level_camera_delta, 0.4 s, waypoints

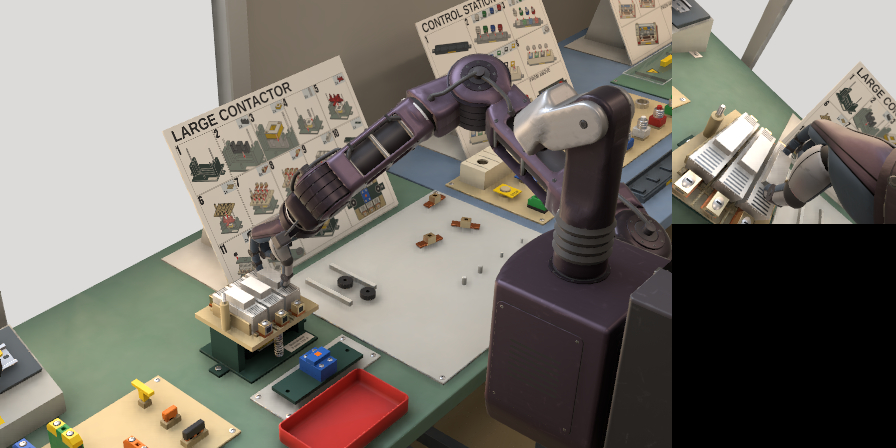R -103 868 1277, 0 100 1, -74 -1 67, 25, tips 13 13 104, 12 64 105, 6 37 54, -8 33 49, -18 34 44. Base. Camera 979, 0 52 85, 100 1 0

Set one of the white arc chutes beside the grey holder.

R501462500500500500485t501519496i502481496m500501498r500501499l500501499 B500500500
